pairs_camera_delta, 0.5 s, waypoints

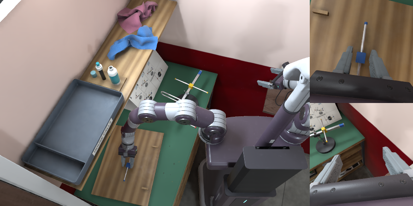R 588 -138 1351, -44 -25 86, 74 -64 19, 94. L -155 351 1466, -5 90 43, -97 -14 18, 40. Base. Camera 1475, -9 -51 -86

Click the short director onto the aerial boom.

R: position x=+0 y=+0 z=+0 rotation rx=+0.0 ry=+0.0 rz=+0.0 | L: position x=+1 y=+3 z=+7 rotation rx=+0.0 ry=-0.1 rz=+0.2 grip=-40 | base forward=+0 left=+0 turn_left=+0.0
